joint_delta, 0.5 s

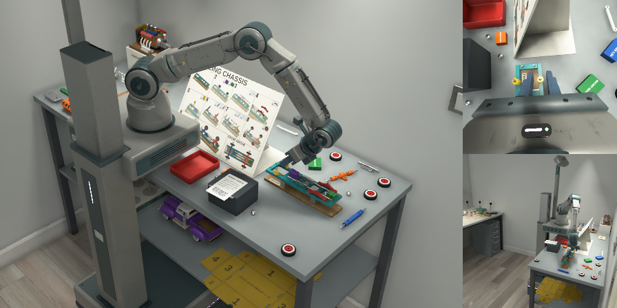R joints 60 59 -10 83 24 79 9, 295 -404 75, 2 64 -77, 100 -3 0, 26. Torso joints 580. Base. Camera -931 -1278 1134, 61 56 -57, 68 -74 0

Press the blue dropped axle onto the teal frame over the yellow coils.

R532458520428436516342514 B500500500
